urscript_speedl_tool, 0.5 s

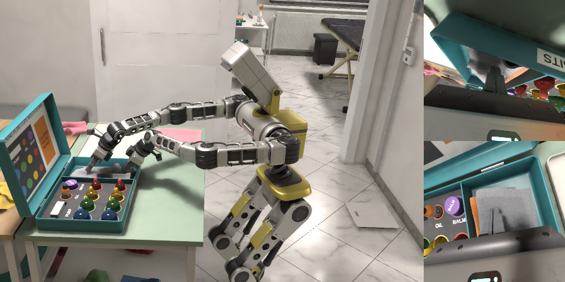R -472 898 1552, -57 81 -9, 0 11 99, 1. L -326 898 1556, -61 78 10, 1 14 -99, 0. Base. Camera 955, 2 43 90, 100 -5 0

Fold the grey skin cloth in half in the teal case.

speedl(in_tool([-0.020, 0.010, 0.035, 0.00, 0.00, 0.00]), a=5) # right
rq_move(243) # right
speedl(in_tool([0.022, 0.001, 0.034, 0.00, 0.00, 0.00]), a=5) # left
rq_move(244) # left
set_base([0.000, 0.000, 0.000])
